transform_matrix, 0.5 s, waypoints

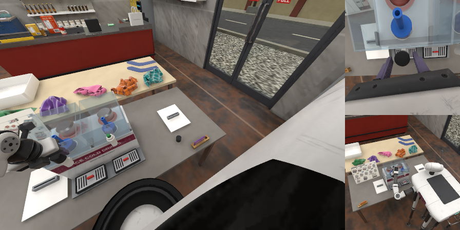R 625 264 293, 33 6 -94, 14 -99 -1, 54. Base. Camera 238 -40 741, 58 -34 -74, -51 -86 0
matrix: 0.931 0.144 0.335 0.625 0.133 -0.990 0.056 0.264 0.339 -0.008 -0.941 0.293; gripper: 0.054
base: 0.000 0.000 0.000

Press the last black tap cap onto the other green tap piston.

matrix: 0.937 0.140 0.320 0.624 0.129 -0.990 0.054 0.253 0.325 -0.009 -0.946 0.371
